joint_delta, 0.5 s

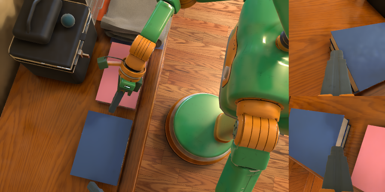R joints 68 4 -82 82 -122 53 72, 409 151 78, 28 58 -76, 20 -81 -55, 0. L joints -7 49 30 75 -83 68 -51, 407 385 72, 74 -40 -55, -32 -92 24, 0. Torso joints 743. Camera 277 305 879, 6 -26 -96, -97 -22 0

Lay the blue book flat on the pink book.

R463488482455476458484500 L528482471441501491443501
